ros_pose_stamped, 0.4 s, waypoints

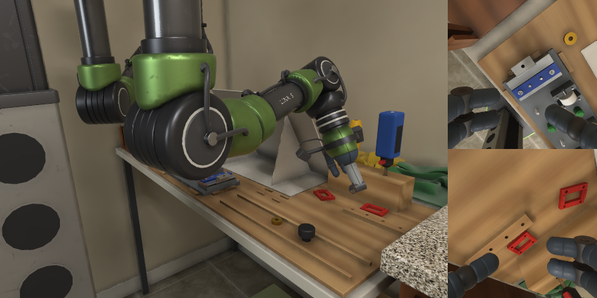R 453 -199 101, 45 8 -89, 46 84 30, 43, tips 0 -30 130, 12 30 131, -12 30 131. L 326 422 159, 0 0 -100, 75 -66 0, 40, tips 0 29 129, 12 -28 131, -12 -28 131. Base. Camera -107 -554 366, 54 80 -28, 82 -57 -5
right_pose: {position: {x: 0.4534, y: -0.1986, z: 0.1007}, orientation: {x: 0.268, y: 0.934, z: 0.101, w: 0.213}}
right_gripper: {position: 0.0428}
right_thumb: {thumb_x: 0.0000, thumb_y: -0.0300, thumb_z: 0.1296}
right_index: {index_x: 0.0115, index_y: 0.0298, index_z: 0.1309}
right_middle: {middle_x: -0.0115, middle_y: 0.0299, middle_z: 0.1313}
left_pose: {position: {x: 0.3259, y: 0.4224, z: 0.1591}, orientation: {x: 0.911, y: 0.413, z: -0.002, w: 0.000}}
left_gripper: {position: 0.0399}
left_thumb: {thumb_x: 0.0000, thumb_y: 0.0292, thumb_z: 0.1291}
left_index: {index_x: 0.0115, index_y: -0.0280, index_z: 0.1308}
left_middle: {middle_x: -0.0115, middle_y: -0.0277, middle_z: 0.1308}
base: {forward: 0.0000, left: 0.0000, turn_left: 0.000}

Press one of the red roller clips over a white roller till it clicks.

right_pose: {position: {x: 0.5297, y: -0.2162, z: 0.0709}, orientation: {x: 0.018, y: 0.998, z: -0.013, w: 0.058}}
right_gripper: {position: 0.0472}
right_thumb: {thumb_x: 0.0000, thumb_y: -0.0326, thumb_z: 0.1296}
right_index: {index_x: 0.0115, index_y: 0.0316, index_z: 0.1304}
right_middle: {middle_x: -0.0115, middle_y: 0.0317, middle_z: 0.1307}
left_pose: {position: {x: 0.3270, y: 0.4226, z: 0.1586}, orientation: {x: 0.911, y: 0.413, z: -0.002, w: 0.001}}
left_gripper: {position: 0.0395}
left_thumb: {thumb_x: 0.0000, thumb_y: 0.0292, thumb_z: 0.1290}
left_index: {index_x: 0.0115, index_y: -0.0276, index_z: 0.1307}
left_middle: {middle_x: -0.0115, middle_y: -0.0273, middle_z: 0.1308}
base: {forward: 0.0000, left: -0.0001, turn_left: 0.000}
